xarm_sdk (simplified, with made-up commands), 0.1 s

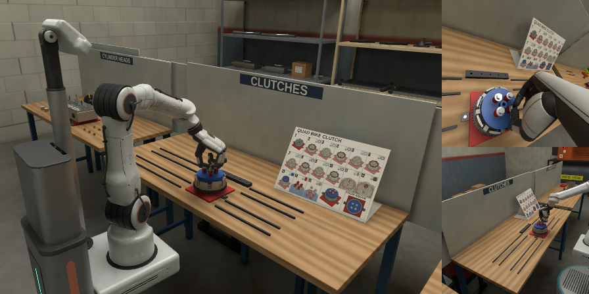R 506 117 119, -7 5 -100, 80 -59 -9, 0, tips 24 53 155, 26 80 156, 9 62 97, -14 57 87, -30 57 78. Base. Camera -380 -932 755, 62 69 -36, 75 -66 2
arm.set_servo_cartesian([505.9, 117.1, 119.0, -175.0, -0.3, 53.8])
arm.set_gripper_position(0)
arm.move_thumb(24.1, 52.6, 154.7)
arm.move_index(26.2, 80.1, 155.9)
arm.move_middle(9.0, 61.9, 97.2)
arm.move_ring(-13.8, 57.3, 86.7)
arm.move_little(-29.8, 56.9, 78.0)
base.move(0.0, 0.0, 0.0)

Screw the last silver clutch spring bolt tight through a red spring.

arm.set_servo_cartesian([505.4, 119.2, 116.8, -169.9, 0.5, 28.0])
arm.move_thumb(28.1, 77.2, 139.5)
arm.move_index(30.9, 57.3, 141.2)
arm.move_middle(9.0, 61.9, 93.1)
arm.move_ring(-13.8, 58.3, 82.7)
arm.move_little(-29.8, 57.9, 75.0)
base.move(0.0, -0.1, 0.0)
